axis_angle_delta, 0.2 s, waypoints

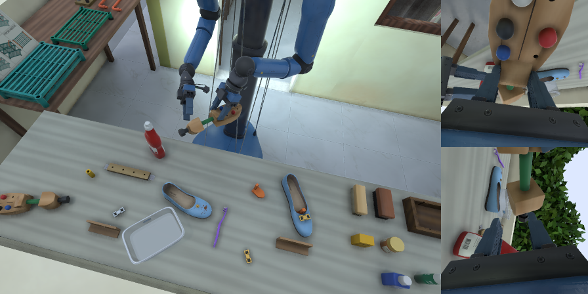R 387 -127 183, 90 40 -19, 4 34 94, 46. L 346 -7 205, 43 -30 -85, 60 80 2, 48. Base. Camera 941 181 980, -49 -13 -86, -34 94 5

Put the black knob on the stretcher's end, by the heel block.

right position: -1.3 0.6 -1.0; rotation: 0.44 0.83 -0.33 1.5
left position: 0.1 0.0 0.0; rotation: -0.59 -0.57 -0.57 0.2; gripper: 3.8
base: 0.0 0.0 0.0
